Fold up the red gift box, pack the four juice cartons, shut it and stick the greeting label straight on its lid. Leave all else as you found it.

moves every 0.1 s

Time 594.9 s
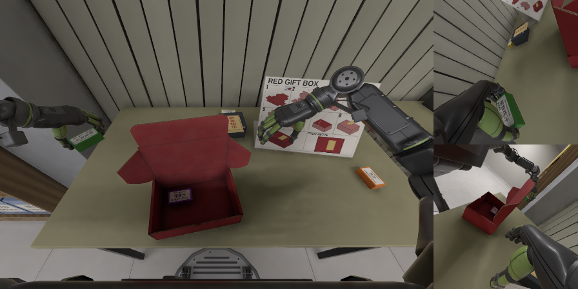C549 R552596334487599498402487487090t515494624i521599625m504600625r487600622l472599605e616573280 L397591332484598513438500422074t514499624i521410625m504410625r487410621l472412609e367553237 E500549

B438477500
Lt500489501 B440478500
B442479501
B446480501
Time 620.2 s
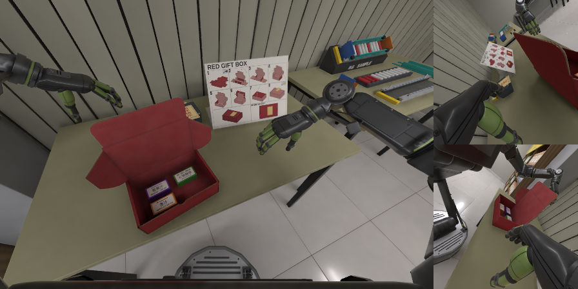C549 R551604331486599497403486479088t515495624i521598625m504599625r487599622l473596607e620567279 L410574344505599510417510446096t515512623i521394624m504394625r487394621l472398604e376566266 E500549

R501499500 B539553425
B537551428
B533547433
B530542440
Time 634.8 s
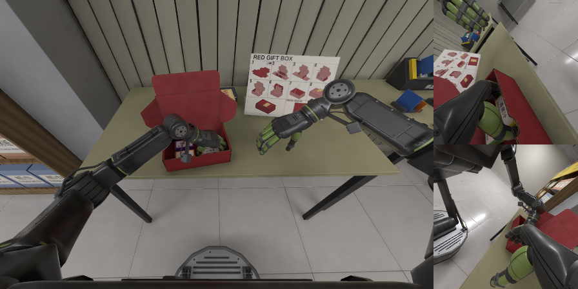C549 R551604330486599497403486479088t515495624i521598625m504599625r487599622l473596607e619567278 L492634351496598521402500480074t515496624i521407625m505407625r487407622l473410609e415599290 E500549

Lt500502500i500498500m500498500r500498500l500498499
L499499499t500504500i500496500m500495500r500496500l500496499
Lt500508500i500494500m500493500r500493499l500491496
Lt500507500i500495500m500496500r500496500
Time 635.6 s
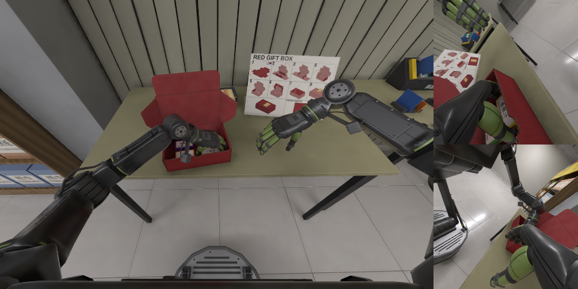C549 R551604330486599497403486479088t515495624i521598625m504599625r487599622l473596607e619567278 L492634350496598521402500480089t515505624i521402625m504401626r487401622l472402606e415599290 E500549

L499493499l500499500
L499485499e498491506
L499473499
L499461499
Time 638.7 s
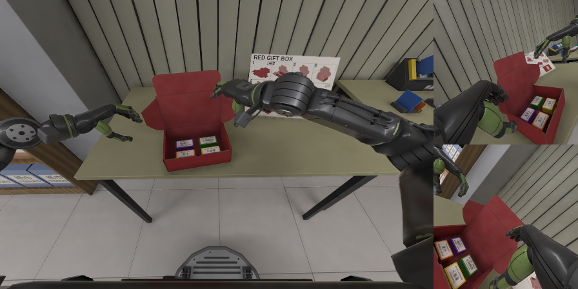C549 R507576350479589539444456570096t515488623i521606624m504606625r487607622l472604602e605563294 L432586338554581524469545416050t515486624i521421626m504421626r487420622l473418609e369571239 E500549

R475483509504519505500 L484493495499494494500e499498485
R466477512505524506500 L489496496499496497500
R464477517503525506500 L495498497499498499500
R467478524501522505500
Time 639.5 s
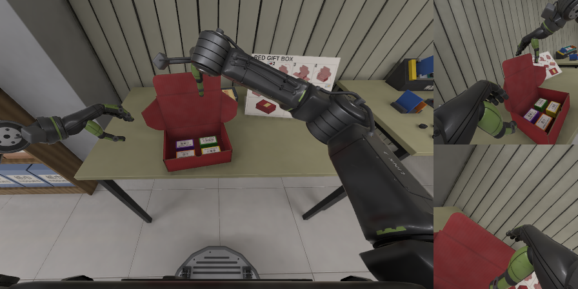C549 R486564377492590542483457589096t515488623i521606624m504606625r487607622l472605602e565556311 L428585337556578526476546414050t515486624i521421626m504421626r487420622l473418609e369571234 E500549

R495515533
R497514522
R499509510
hold
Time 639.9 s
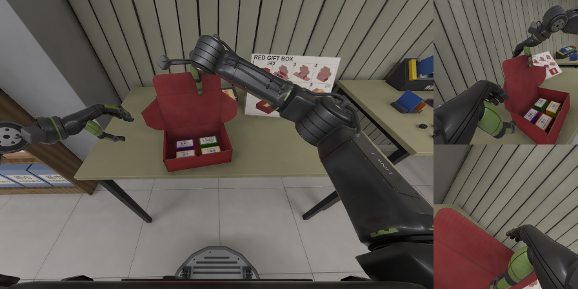C549 R485569385493591541483458589096t515488623i521606624m504606625r487607622l472605602e560557311 L428585337556578526476546414050t515486624i521421626m504421626r487420622l473418609e369571234 E500549

R502499499
hold
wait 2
L502498499
hold
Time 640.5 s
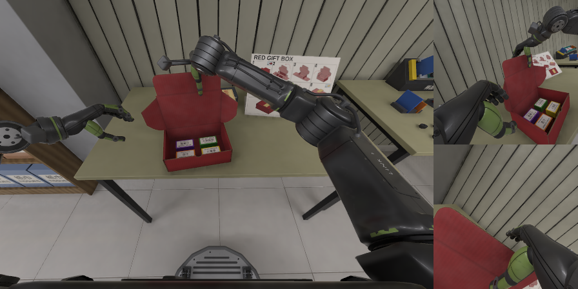C549 R485569385492591542482458589096t515488623i521606624m504606625r487607622l472605602e560558311 L428585337556578526476546414050t515486624i521421626m504421626r487420622l473418609e369571234 E500549

hold
L502499498
hold
L501499499
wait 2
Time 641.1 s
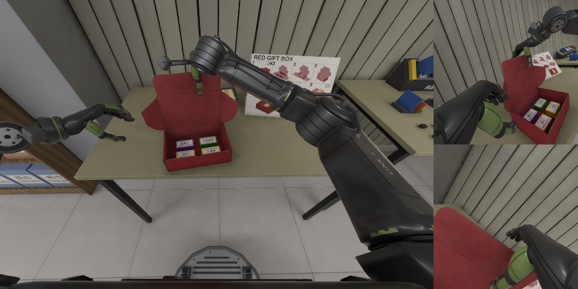C549 R485569385492591542482458589096t515488623i521606624m504606625r487607622l472605602e560558311 L429585337556578526476546414050t515486624i521421626m504421626r487420622l473418609e369571234 E500549

hold
R501504501
R502511502
R503516499503499501500e507510499
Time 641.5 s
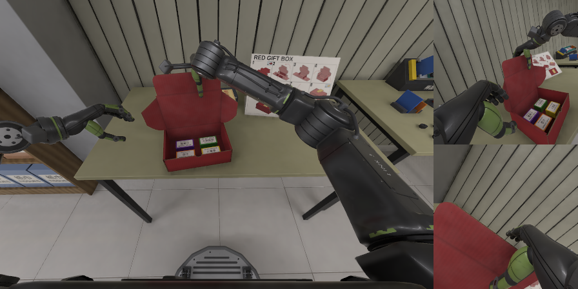C549 R485573386492590542482457589096t515488623i521606624m504606625r487607622l472605602e560559311 L429585337556578526476546414050t515486624i521421626m504421626r487420622l473418609e369571234 E500549

R505518494506499502500e513515498
R506516486512500503500e518521496
R505513480517500504500
R504511482520500505500
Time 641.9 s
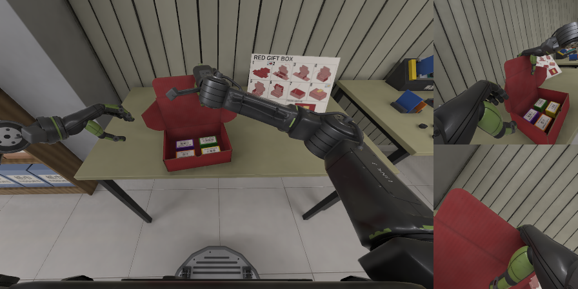C549 R486577381487579560484439577096t515488623i521606624m504606625r487607622l472605602e568567310 L429585337556578526476546414050t515486624i521421626m504421626r487420622l473418609e369571235 E500549

R503516489522501505500l501498501
R502523495523501504500
R502529500522500504500e504535488
R501531504523500505500l500499501e498534488
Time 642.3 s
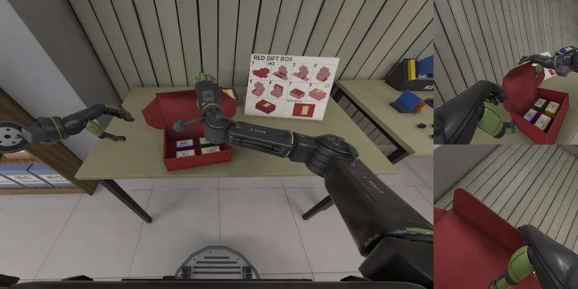C549 R487583379483553583489415552096t515488623i521606624m504606625r487607622l473603603e572581306 L428585338556578526476546414050t515486624i521421626m504421626r487420622l473418609e369571235 E500549

R500525505523501505500e493531488
R500520504519500505500e491524491
R501511503514500504500l500501499
R502497499504500501500
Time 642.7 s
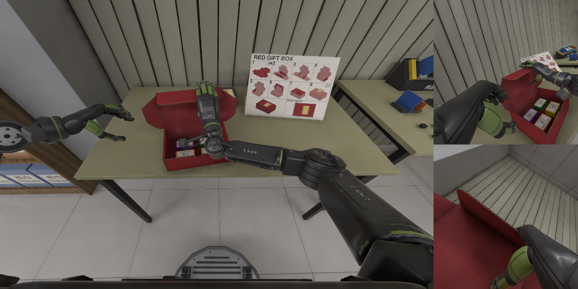C549 R486589380481531593493405531096t515488623i521606624m504606625r487607622l473602603e570590302 L429585337556578526476546414050t515486624i521421626m504421626r487420622l473418609e369571235 E500549

R503482493494501499500l499502499
R505466484487501498500e511481506
R507457474481500497500l499504498e513472509
R509456462479500496500e510468510
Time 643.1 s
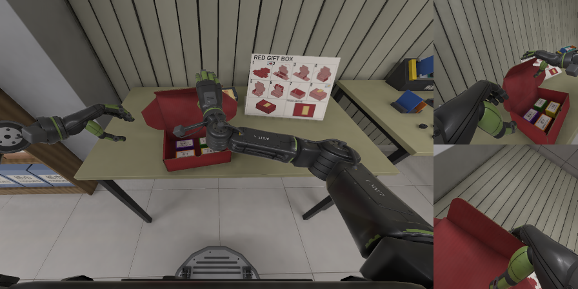C549 R489575371483552584490415551096t515488623i521606624m504606625r487607622l472605602e574583304 L429585337556578526476546414050t515486624i521421626m504421626r487420622l473418609e369571234 E500549

R509461454479500495500e505468510
R508472458483499496500l500499500
R506484468488499497500
R504492483
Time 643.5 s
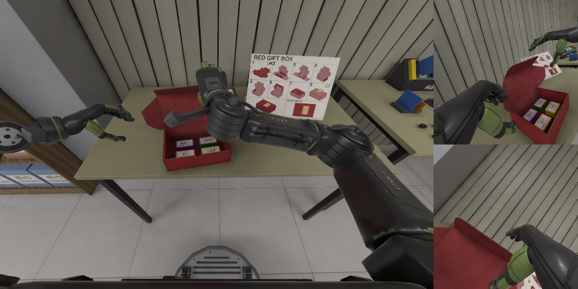C549 R491565355485570570486429568096t515488623i521606624m504606625r487607622l472604602e576573307 L429585337556578526476546414050t515486624i521421626m504421626r487420622l473418609e369571235 E500549

R502497494498501500500
hold
R501499500500500500500
hold
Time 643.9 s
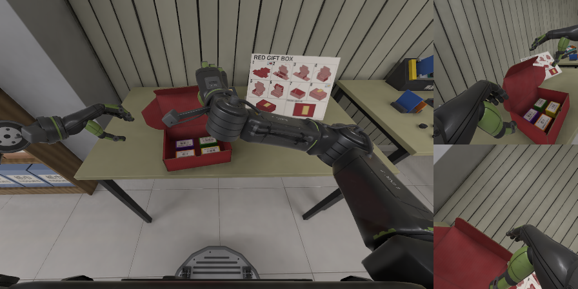C549 R492565354486571569486429569096t515488623i521606624m504606625r487607622l472604602e575572307 L429585337556578526476546414050t515486624i521421626m504421626r487420622l473418609e369571235 E500549

hold
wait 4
R511499501497495502500t500515502i500493501m500491500r500492500l500497502 L501498503
R523501504493489504500t500519502i500488501m500488500r500488500l501494504 L500498509
R536503507490483505500t500517501m500488500r500489500e557498477 L499498515
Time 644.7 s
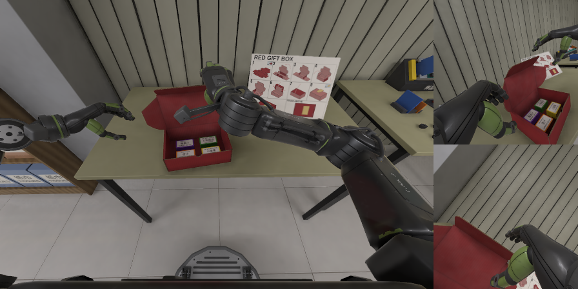C549 R496565355479574564482432571084t515500624i521598625m504599625r487600622l472602604e584573305 L429585339556578526476546414050t515486624i521421626m504421626r487420622l473418609e369569237 E500549

R544504509487479506500t500512500i500488500m500488500r500489500e566493468 L499498518e505515518
R543502508487479507500t500505500i500488500m500488500r500489500l500492504e558490466 L499499518e507523519
R538502508488481507500t500506500i500488500m500488500r500489500l500490504e546487469 L498499517
R535501508489482507500t500505500i501500500m500501500r500494500l500489503 L497498515
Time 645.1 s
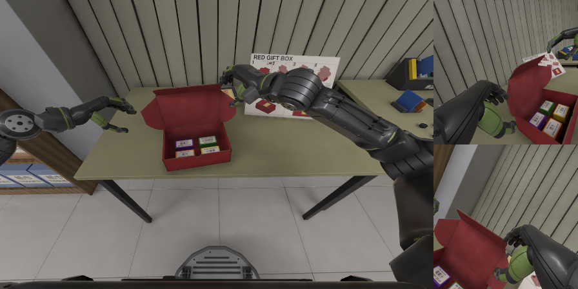C549 R512568359456581539465444575058t515511624i521584625m504584625r487586622l472593608e607569291 L426585347556578526476546414050t515486624i521421626m504421626r487420622l473418609e371576244 E500549

R533501507490484506500t501511499i500500501m500501500r500496500l500491501e523490480 L498499513
R532501508491485506500t500499500i500499500m500499500r500496500l500493500e512503487 L498499513
R529504511491485506500t500501500i500494500m500495500e499515497 L498499514
R527511518491485505500t500497500i500500499m500498500e488520507 L498499517
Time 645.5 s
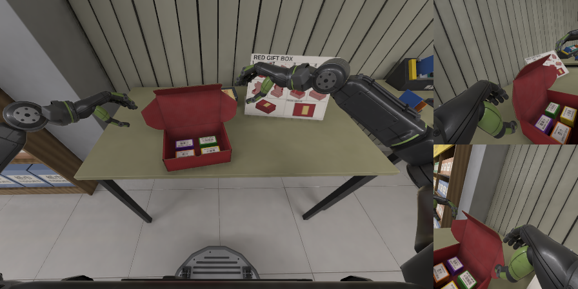C549 R526569362442580516453451573052t515515624i521582626m504583625r487580622l472582609e613569285 L425585354556578526477546414050t515486624i521421626m504421626r487420622l473418609e374580251 E500549

R519518526493487505500t500502500i500500499 L497499520
R504526537497492503500t500506500i500498500m500499500 L496499520501501501500
R494529541t500500501i500499500m500499500 L497498518
R492524534t500497500i500498500m500497500 L498498514500500500500
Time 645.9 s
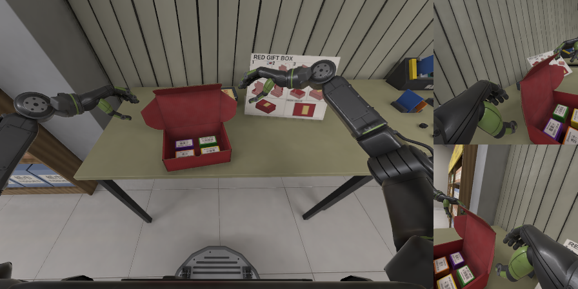C549 R529580377437578502445454570047t515518624i521580625m504582625r487580622l472582609e601576294 L423585362556578526475546415050t515486624i521421626m504421626r487420622l473418609e378584260 E500549

R495515522t500496500i500499500 L499498508
R499506509 L500498502
hold
hold
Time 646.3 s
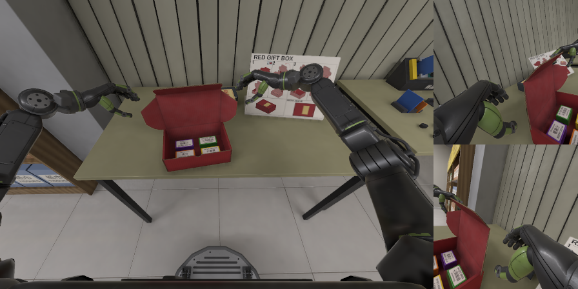C549 R528584383437578503445454570050t515515624i521579625m504580625r487580622l472582609e595577297 L423585365556578526476546414050t515486624i521421626m504421626r487420622l473418609e380584262 E500549

hold
R491499501 L509498503
R482498503 L518497508
R475498503 L524497511
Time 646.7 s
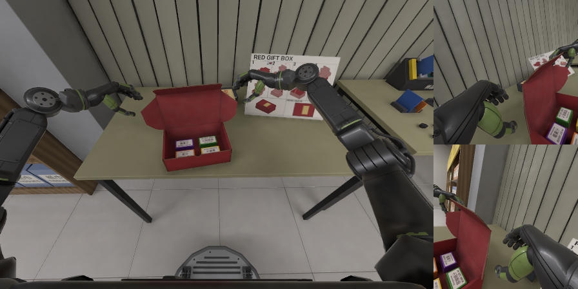C549 R524584384438578503445454570050t515514624i521579625m504580625r487580622l472582609e593576299 L426584367556578526476546414050t515486624i521421626m504421626r487420622l473418609e381584265 E500549

R474498503e486496508 L525498512
R479498499 L519498507
R487498495 L511498501
R491499492 L511498496
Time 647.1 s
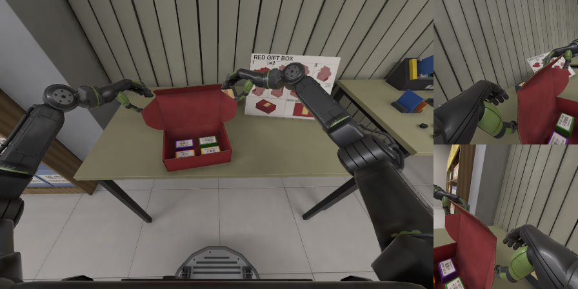C549 R514584384438578503445454570050t515514624i521579625m504580625r487580622l472582609e589576300 L434584370556578526476545414050t515486624i521421626m504421626r487420622l473418609e384585269 E500549

R493499492 L512498494
R492499493 L513498494
R491499494 L514498495t500499500
R490499495 L515499497t501499500
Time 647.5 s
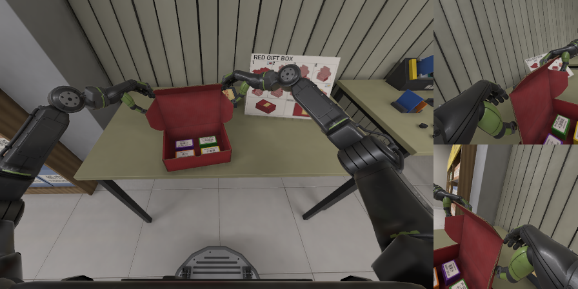C549 R510584381438578503445454570051t514514624i521579625m504580625r487580622l472582609e589576300 L439584369556578526476546414051t514487624i521421626m504421626r487420622l473418609e384586269 E500549

R491499496 L515499498
R492499497 L512499500
R494499498t502502500 L509498500t502498500
R497499498 L506499500
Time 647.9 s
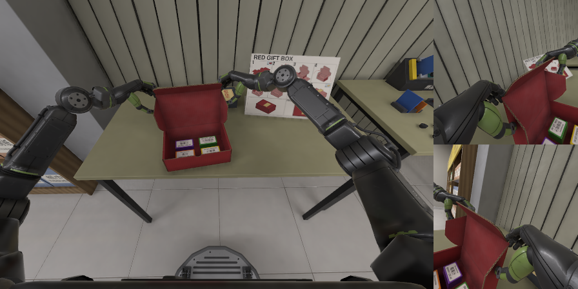C549 R507584381438578503445454570052t514513624i521579625m504580625r487580622l472582609e588576301 L444584369556579526476545414052t514487624i521421626m504421626r487420622l473418609e385586271 E500549

hold
Rt502503500 Lt502497500
hold
R500499499 Lt502496500
R497499498t503503500 L505500499
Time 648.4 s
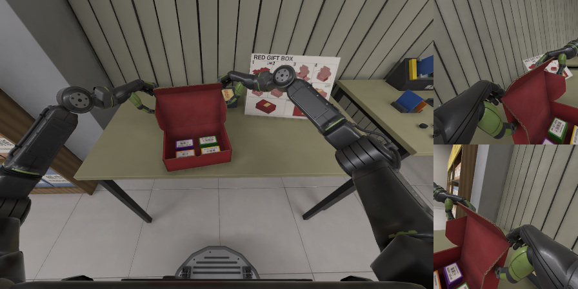C549 R507584380438578503445454570051t514513624i521579625m504580625r487580622l472582609e588576301 L445584369556579526476546414052t514487624i521421626m504421626r487420622l473418609e386586271 E500549

R494501496 L509501497t503495500
R495506490t503504500 L510506492
R498511484 L509511486
R502515482 L507515482
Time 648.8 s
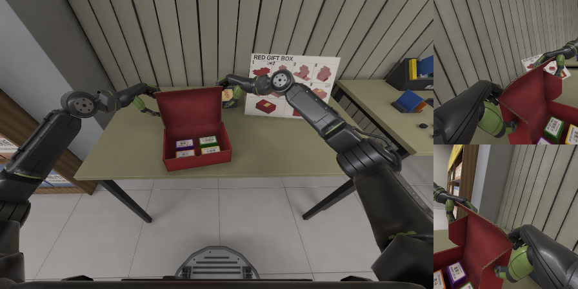C549 R505586377438578503445454570048t516516624i521579625m504580625r487580622l472582609e590578299 L448586366556578526476546414048t516483624i521420626m504421626r487420622l473418609e385588269 E500549

R503519482e513510489 L506519482
R503522483e513509489 L505521483t500501500
R503521485t500499500 L504522484e493503483
R503522485t499498500 L503523485500500500500t500502500
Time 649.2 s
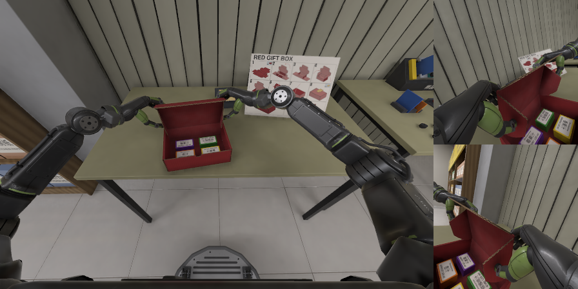C549 R506595370438578503445454570047t517517624i521579625m504580625r487580622l472582609e596583295 L449595359556578526476546414048t516483624i521420626m504421626r487420622l473418609e382589262 E500549

R503521486 L503523486t499502500
R503522487t499498501 L503523486t499502500
R504521489 L502523487
R504517492 L500519490t500502500i500502499
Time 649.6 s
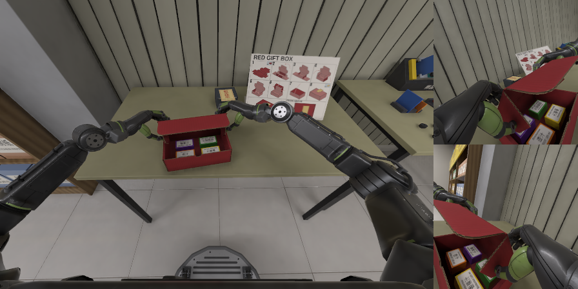C549 R508605365438578503445454570050t515514625i521579625m504580625r487580622l472582609e599588290 L450605354556578526476546415050t515485624i521420626m504421626r487420622l473418609e380591256 E500549

R504511495 L499513494
R502506497 L499507496
Lt501500501i500503500
Rt501500499 Lt502500501
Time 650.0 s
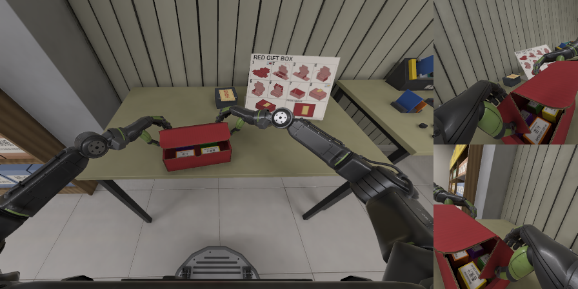C549 R508608363438578503445454570051t514514625i521580625m504580625r487580622l472582609e599590288 L450608352556578527476546415052t514487624i522419625m504420626r487420622l473418609e380591254 E500549

hold
Rt501501499 Lt503499500i499504500m500501499
hold
Rt502502500
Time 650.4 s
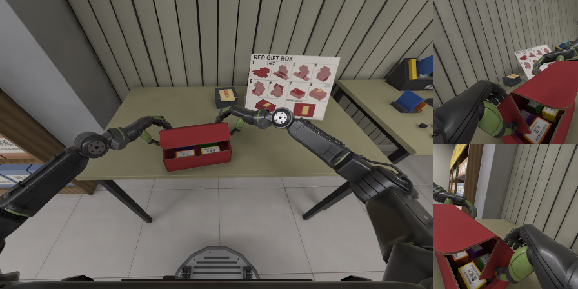C549 R508609363438578503445454570052t514513624i521580625m504580625r487580622l472582609e599590288 L450608352556578526476546415052t514486625i522420625m504420625r487420622l473418609e380591254 E500549

R499498499i499499500 Lt503499500m500502500
hold
Rt503502500 Li499505500
Rt503503500
hold
R502496500t503492501i500511500m500510500r500510500l500510499 Lt503498500
